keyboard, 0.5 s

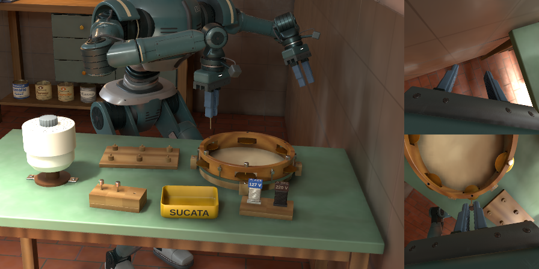R 39 470 1419, 0 100 -1, -59 -1 -81, 10. L 365 470 1776, 38 88 -28, -58 -1 -81, 55. Base. Camera 612, 1 35 94, 100 -3 0

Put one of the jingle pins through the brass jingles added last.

R> f23 s1 k1 x10
